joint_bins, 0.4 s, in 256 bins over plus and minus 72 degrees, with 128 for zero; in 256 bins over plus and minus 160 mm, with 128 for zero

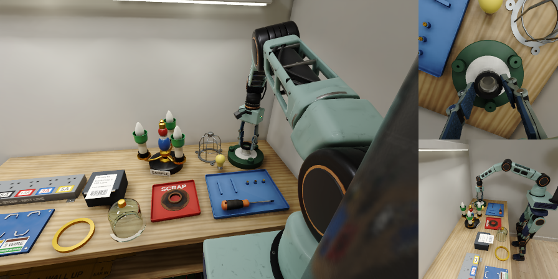R joints 3 68 -14 58 16 56 -149, 675 -113 90, 1 0 -100, 75 67 0, 53. Torso joints 454. Base. Camera -87 187 580, 85 -13 -51, -14 -99 2

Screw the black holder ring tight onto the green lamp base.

128 130 128 127 128 127 128 88 128 128 128 128
